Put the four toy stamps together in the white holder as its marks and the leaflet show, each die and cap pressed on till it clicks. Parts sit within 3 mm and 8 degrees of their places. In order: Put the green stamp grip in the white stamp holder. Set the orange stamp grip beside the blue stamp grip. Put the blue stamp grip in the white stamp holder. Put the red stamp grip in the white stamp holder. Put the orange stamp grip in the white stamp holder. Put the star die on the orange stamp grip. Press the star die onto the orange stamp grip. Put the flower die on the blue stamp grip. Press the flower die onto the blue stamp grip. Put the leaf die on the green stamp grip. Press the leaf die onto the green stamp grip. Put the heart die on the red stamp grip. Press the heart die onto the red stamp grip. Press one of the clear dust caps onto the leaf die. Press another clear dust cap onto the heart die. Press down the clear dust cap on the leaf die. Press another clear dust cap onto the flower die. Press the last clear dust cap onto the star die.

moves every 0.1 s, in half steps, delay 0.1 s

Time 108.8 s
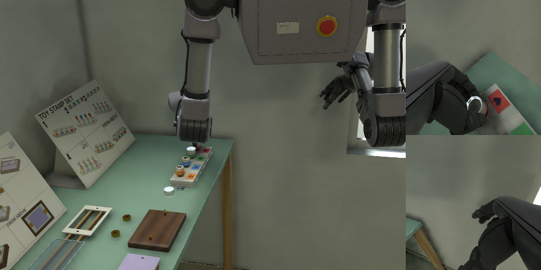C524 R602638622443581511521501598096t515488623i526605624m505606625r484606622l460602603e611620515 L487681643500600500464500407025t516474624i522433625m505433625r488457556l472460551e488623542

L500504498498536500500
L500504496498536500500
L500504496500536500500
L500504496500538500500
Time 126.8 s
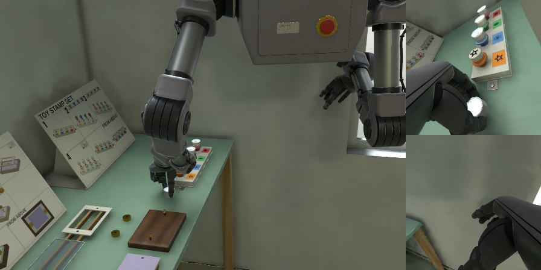C524 R602638622443581511521501598096t515488623i526605624m505606625r484606622l460602603e611620515 L465691572500600500524500403030t515478624i522432626m505432626r489460566l473462559e476595483

L500496500t500493499i500503499m500503499
L500480500t501478494i499509497m500508496r500500498l500500498
L500460500t503465488i499514495m500513494r500500497
L500432504t504464486i499517494m500516492l500500497
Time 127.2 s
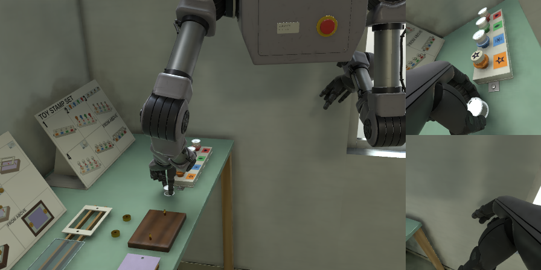C524 R602638622443581511521501598096t515488623i526605624m505606625r484606622l460602603e611620515 L465688572500600500524500403027t515476624i522434625m505434625r489460564l473462558e475594483

L504416513i498519493m500518492r500500497
L517430542r500500497l500500498
L529462570l500500498
L538486585r500499497l500500498
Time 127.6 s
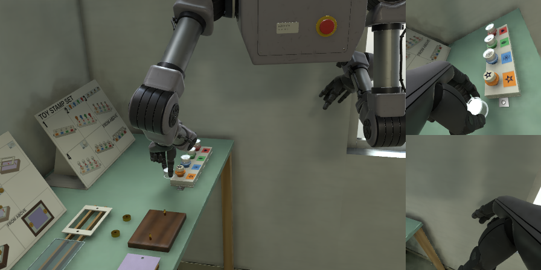C524 R601638621443581511521501598096t515488623i526605624m505606625r484606622l460602603e611620515 L467674577500600500524500403026t515475624i522434625m505434625r489460561l473462556e470589480

L535496577
L523502555r500499497l500499498
L516506536
L508508519
